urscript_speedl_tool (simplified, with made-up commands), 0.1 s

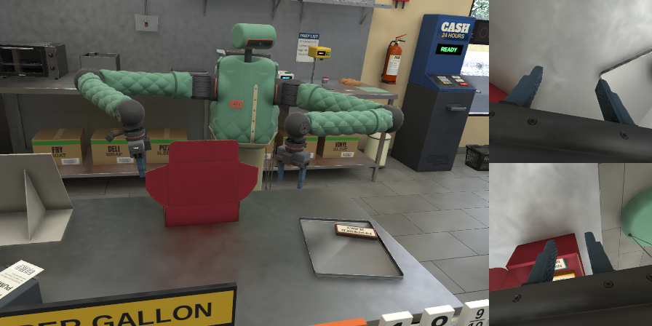R -323 509 1127, 13 99 3, -24 0 97, 40. L 197 526 1148, -1 100 -1, 75 0 -66, 74. Base. Camera 1445, 2 38 93, 100 -6 0

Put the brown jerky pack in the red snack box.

right: speedl(in_tool([0.000, 0.000, 0.000, 0.00, 0.00, 0.00]), a=5)
right: rq_move(163)
left: speedl(in_tool([0.082, 0.252, 0.023, 0.03, -0.02, 0.87]), a=5)
left: rq_move(83)
set_base([0.000, 0.000, 0.00])
